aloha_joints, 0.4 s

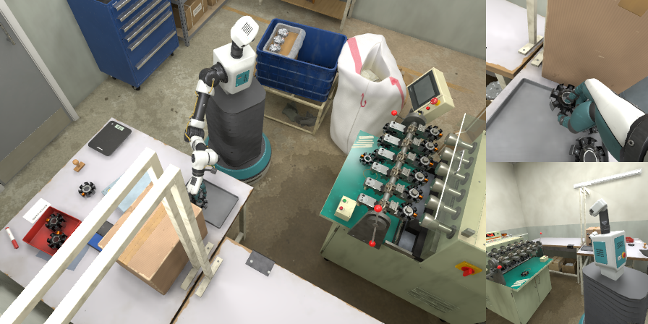R joints 40 38 90 11 -90 64, 580 -528 877, 28 13 -95, 41 -91 0, 12, tips 15 28 124, 16 65 125, 6 43 65, -10 41 57, -21 40 52. Torso joints 222. Base. Camera 1352 -737 2469, -45 27 -85, 51 86 0
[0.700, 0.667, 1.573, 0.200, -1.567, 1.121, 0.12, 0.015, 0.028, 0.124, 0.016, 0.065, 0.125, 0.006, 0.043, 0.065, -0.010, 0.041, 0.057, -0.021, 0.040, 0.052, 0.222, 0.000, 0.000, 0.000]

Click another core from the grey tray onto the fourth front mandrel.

[0.945, 0.558, 1.559, 0.062, -1.779, 1.023, 0.00, 0.019, 0.057, 0.113, 0.020, 0.036, 0.113, 0.006, 0.044, 0.063, -0.011, 0.043, 0.056, -0.021, 0.041, 0.051, 0.222, 0.000, 0.000, 0.000]
